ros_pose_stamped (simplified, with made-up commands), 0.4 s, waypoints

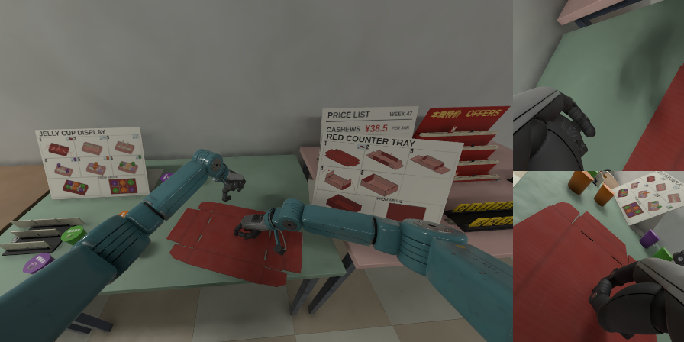R 472 -14 810, 5 11 -99, 48 87 12, 0, tips 33 78 94, 26 96 126, 5 40 64. L 613 37 877, -11 9 -99, -77 63 14, 27, tips 16 -17 106, 16 -76 107, 6 -44 74. Base. Camera 148 -8 1387, 77 -7 -64, -9 -100 0
right_pose: {position: {x: 0.4720, y: -0.0144, z: 0.8097}, orientation: {x: 0.250, y: 0.966, z: 0.058, w: 0.011}}
right_gripper: {position: 0.0000}
right_thumb: {thumb_x: 0.0328, thumb_y: 0.0778, thumb_z: 0.0943}
right_index: {index_x: 0.0265, index_y: 0.0965, index_z: 0.1256}
right_middle: {middle_x: 0.0053, middle_y: 0.0400, middle_z: 0.0639}
left_pose: {position: {x: 0.6128, y: 0.0373, z: 0.8774}, orientation: {x: 0.427, y: -0.901, z: -0.064, w: 0.032}}
left_gripper: {position: 0.0274}
left_thumb: {thumb_x: 0.0162, thumb_y: -0.0174, thumb_z: 0.1064}
left_index: {index_x: 0.0163, index_y: -0.0760, index_z: 0.1075}
left_middle: {middle_x: 0.0062, middle_y: -0.0435, middle_z: 0.0745}
base: {forward: 0.0000, left: 0.0000, turn_left: 0.000}

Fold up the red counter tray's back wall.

right_pose: {position: {x: 0.4729, y: -0.0122, z: 0.8627}, orientation: {x: 0.251, y: 0.967, z: 0.043, w: 0.011}}
right_thumb: {thumb_x: 0.0333, thumb_y: 0.0784, thumb_z: 0.0940}
right_index: {index_x: 0.0286, index_y: 0.1084, index_z: 0.1216}
right_middle: {middle_x: 0.0053, middle_y: 0.0400, middle_z: 0.0638}
left_pose: {position: {x: 0.6154, y: 0.0421, z: 0.8786}, orientation: {x: 0.427, y: -0.901, z: -0.064, w: 0.032}}
left_gripper: {position: 0.0273}
left_thumb: {thumb_x: 0.0158, thumb_y: -0.0168, thumb_z: 0.1062}
left_index: {index_x: 0.0163, index_y: -0.0761, index_z: 0.1075}
left_middle: {middle_x: 0.0062, middle_y: -0.0436, middle_z: 0.0738}
